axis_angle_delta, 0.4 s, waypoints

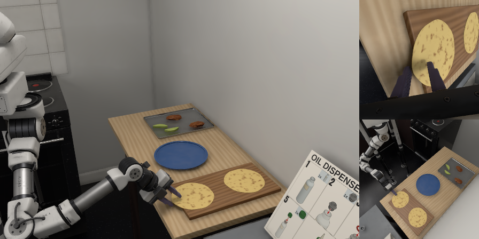R 734 -138 28, 62 21 -75, 72 23 66, 32. Base. Camera 660 -1192 863, 9 89 -44, 99 -10 -2

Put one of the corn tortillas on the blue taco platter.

position: 0.7 0.3 0.5; rotation: 0.51 -0.45 0.73 0.1
base: 0.0 0.0 0.0
